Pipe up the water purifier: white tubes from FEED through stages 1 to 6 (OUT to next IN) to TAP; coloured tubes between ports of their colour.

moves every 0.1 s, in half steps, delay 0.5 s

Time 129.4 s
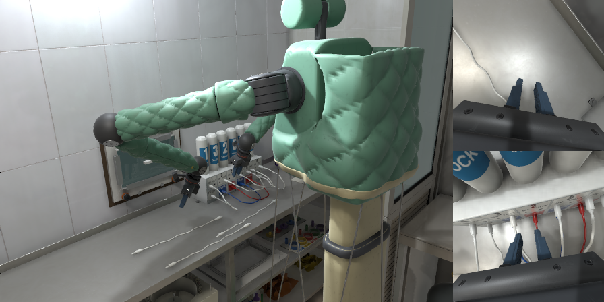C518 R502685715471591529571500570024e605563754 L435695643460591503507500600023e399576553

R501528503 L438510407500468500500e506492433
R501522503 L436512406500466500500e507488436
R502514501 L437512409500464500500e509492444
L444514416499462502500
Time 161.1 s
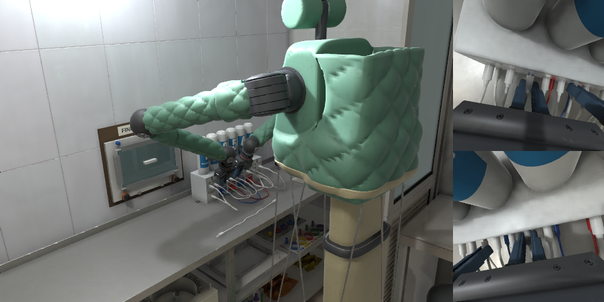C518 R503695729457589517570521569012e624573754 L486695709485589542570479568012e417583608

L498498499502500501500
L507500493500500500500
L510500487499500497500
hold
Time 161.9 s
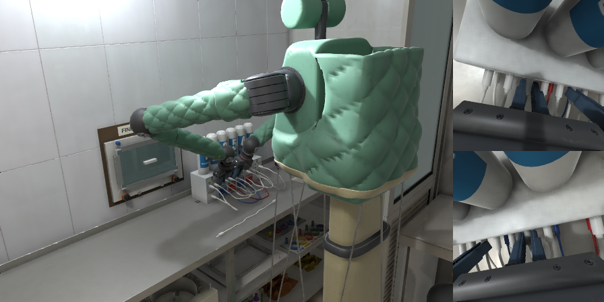C518 R503695729457589516570521569012e624573755 L485695710484589543570479568012e417582608

hold
R499496497 L498496499500500500500
R501488498 L498488496
R507474497 L497476489500498500500
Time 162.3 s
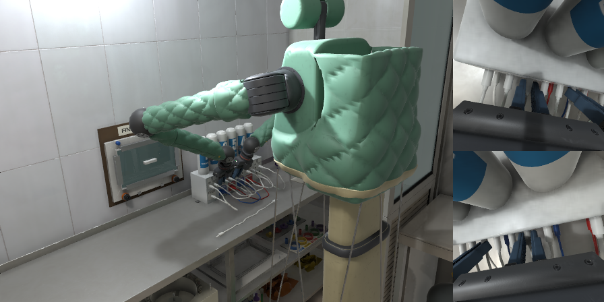C518 R503695729457589516570521569022e625573755 L486695710485589543570479568024e417582608

R518462497501508498500 L497462475500492500500
R528458494501516498500 L498458458499484502500
R534474491502526497500 L495474447496472502500
R535498489502532497500 L491498443496464502500e499520487
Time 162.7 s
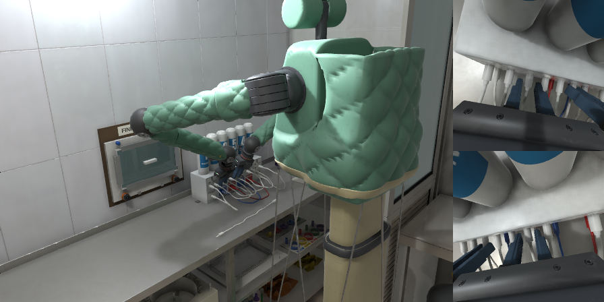C518 R504693728457589516570521569024e625572755 L486694709485589543570479568024e417582608

R535512486503534495500e493530496 L489512439496462502500e501528487
R533510485503536495500e492528495 L489512434496460502500e500528486
R535504477503536495500e492528495 L492508429496462502500
R540500471503536495500e494528494 L495508421494460501500
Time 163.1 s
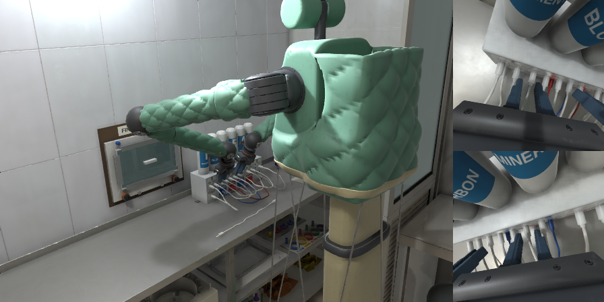C518 R508687728460589521577520561024e630570755 L485687702480589540562481576024e414580604

R541496464503536495500e493526496 L500502417494462501500
R545494458500538496500e492526495 L502502409494460501500
R545494458500536496500 L502502409494462501500
R545494458501536494500 L501504408494460501500
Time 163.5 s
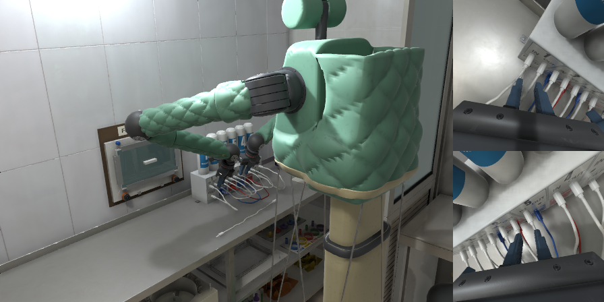C518 R516689725470590532590516540024e631576754 L483690689469590530539484591024e414585600

R543498458501536494500 L502506409494460501500
R544502457500536496500 L502506409494460501500
R543504458500536496500 L501504411496460500500
R543506458499536494500 L504504415494462499500
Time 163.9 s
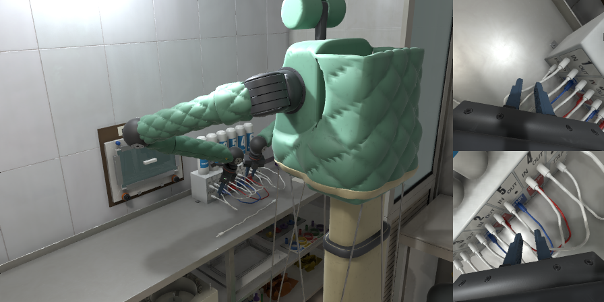C518 R525689718482591538598513515024e632581753 L483691672462591517513487598024e412591593

R543506458499536494500 L503506412494460499500
R543510461499536494500 L504508415494462499500
R541516464499536494500e492530490 L501512418496462500500
R539522468499534494500 L503518424497462498500
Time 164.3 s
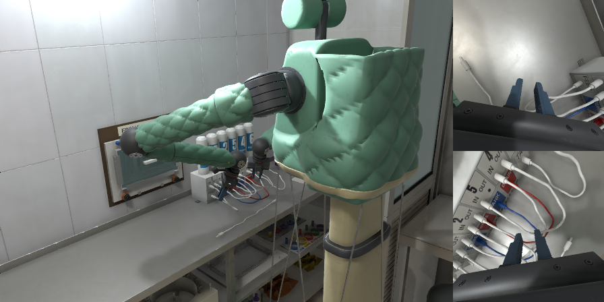C518 R534689709496591542599509490024e631588751 L484692654459591502485491598024e411597584

R540532471499536494500 L502526428495460497500
R536540476499536494500 L498530435495460497500
R533544481498532496500 L498532442497464498500
R528540485497528498500 L500532448497468498500
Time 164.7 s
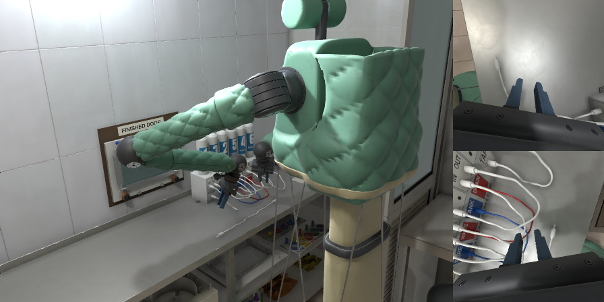C518 R543692702510591540593506464024e631594749 L484694636461591488458495591024e411603572

R522530488497522498500 L502524463497476498500
R514520492498514499500 L500514477498486499500
R507508497500506500500 L500504488500494500500
hold
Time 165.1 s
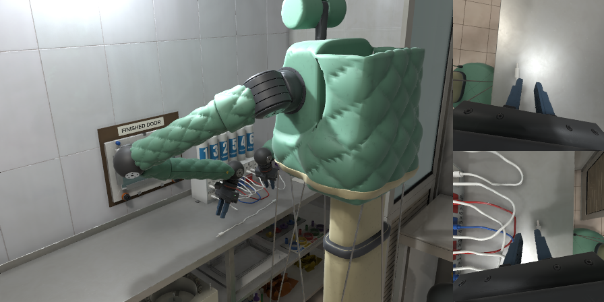C518 R550700697522591535582502442024e632602746 L484701623468591475435498576024e411608560

hold
L502498501
hold
hold
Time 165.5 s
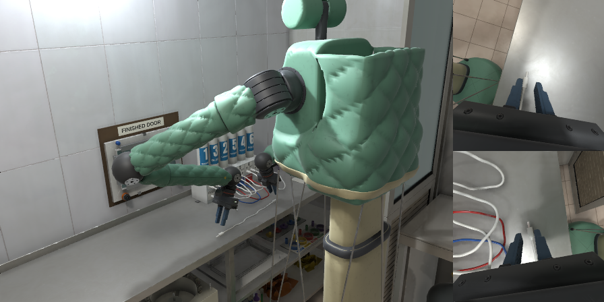C518 R553705695527591530575500433024e634606744 L484704617473591470426500567024e411611555

R503496499
L502498501
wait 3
R503508499 L504508498
R503522499 L504522498500498500500e505506510
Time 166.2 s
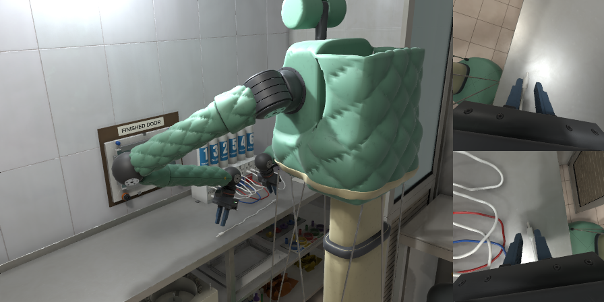C518 R553705695527591531575500433024e634606744 L484704617473591470426500567024e412611555

R501542498 L505542496
R501554498500498500500 L504554498500498500500
R501550498 L505550496
R501534498 L504534498
R501514498 L501514498
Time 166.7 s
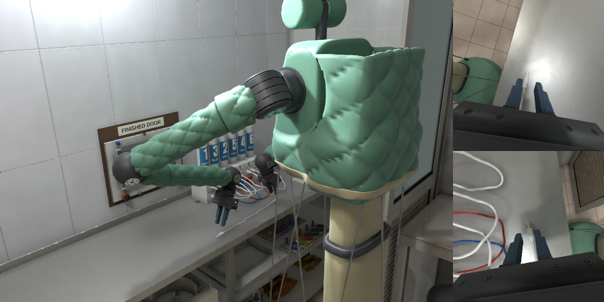C518 R553706695527591531575500434024e634607744 L484706618473591470426500567024e412612556

hold
L501500498
R501500498
R501500498500500500476 L501500498500500500476
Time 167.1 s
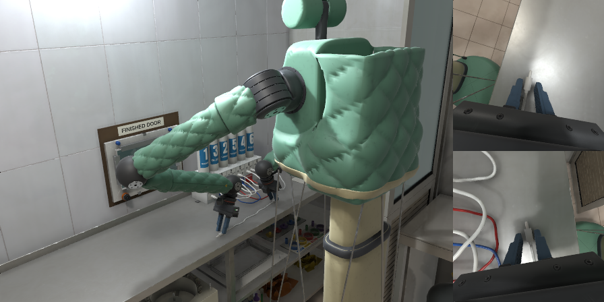C518 R553716695527591531575500434024e632611742 L485716617473591469425500566024e415616557

hold
hold
hold
hold
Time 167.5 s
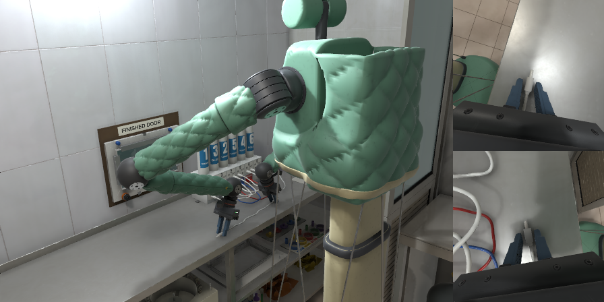C518 R553717695527591531575500434024e632611741 L485717617473591469425500566024e415616557

hold
R501498498 L501498498
R501488498 L503488499
R499472497 L503472502
